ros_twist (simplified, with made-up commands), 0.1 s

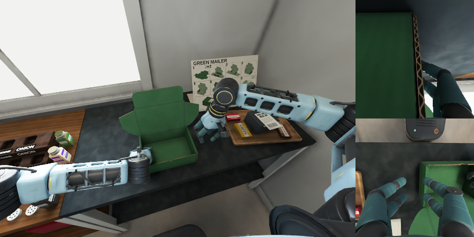R 423 -220 144, 1 14 -99, -1 99 14, 31, tips 18 -24 131, 19 24 131, -19 24 131, -19 -24 131. L 474 57 37, 67 4 -74, 0 100 5, 5, tips 18 7 130, 19 -15 129, -19 -13 130, -19 8 131. Base. Head -15 47. Camera 130 -22 612, 66 -18 -73, -26 -97 0

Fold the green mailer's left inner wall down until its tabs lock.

right_twist: {linear: {x: 0.000, y: 0.000, z: 0.000}, angular: {x: 0.00, y: 0.00, z: 0.00}}
right_gripper: {position: 0.030}
right_thumb: {thumb_x: 0.000, thumb_y: 0.000, thumb_z: 0.000}
right_index: {index_x: 0.000, index_y: 0.000, index_z: 0.000}
right_middle: {middle_x: 0.000, middle_y: 0.000, middle_z: 0.000}
right_ring: {ring_x: 0.000, ring_y: 0.000, ring_z: 0.000}
left_twist: {linear: {x: 0.000, y: 0.000, z: 0.000}, angular: {x: 0.00, y: 0.00, z: 0.00}}
left_gripper: {position: 0.000}
left_thumb: {thumb_x: 0.000, thumb_y: 0.000, thumb_z: 0.000}
left_index: {index_x: 0.000, index_y: 0.000, index_z: 0.000}
left_middle: {middle_x: 0.000, middle_y: 0.000, middle_z: 0.000}
left_ring: {ring_x: 0.000, ring_y: 0.000, ring_z: 0.000}
cmd_vel: {linear: {x: 0.000, y: 0.000}, angular: {z: 0.00}}
head: {pan: 0.00, tilt: 0.00}
